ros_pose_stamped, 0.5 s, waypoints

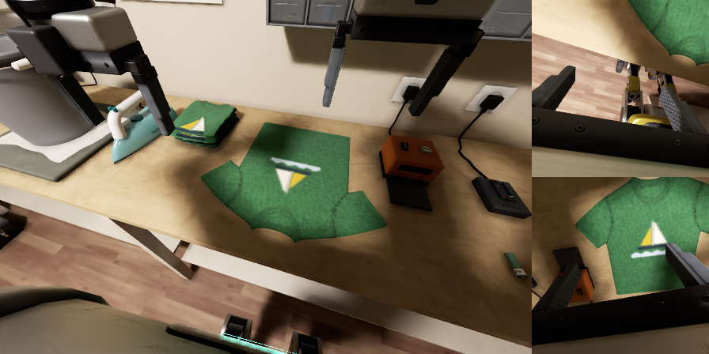R 396 -77 301, 0 0 -100, 0 100 0, 110. L 309 261 278, 0 0 -100, 0 -100 0, 110. Base. Head 12 49. Camera 116 16 428, 64 14 -76, 21 -98 0
right_pose: {position: {x: 0.3956, y: -0.0772, z: 0.3007}, orientation: {x: 0.001, y: 1.000, z: 0.001, w: 0.000}}
right_gripper: {position: 0.1100}
left_pose: {position: {x: 0.3085, y: 0.2607, z: 0.2784}, orientation: {x: 1.000, y: 0.001, z: 0.000, w: 0.001}}
left_gripper: {position: 0.1100}
base: {forward: 0.0000, left: 0.0000, turn_left: 0.000}
head: {pan: 0.209, tilt: 0.856}

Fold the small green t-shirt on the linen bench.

right_pose: {position: {x: 0.3949, y: -0.0785, z: 0.3008}, orientation: {x: 0.001, y: 1.000, z: 0.001, w: 0.000}}
left_pose: {position: {x: 0.3099, y: 0.2594, z: 0.2783}, orientation: {x: 1.000, y: 0.001, z: 0.000, w: 0.000}}
base: {forward: 0.0000, left: 0.0000, turn_left: -0.264}
head: {pan: 0.216, tilt: 0.873}
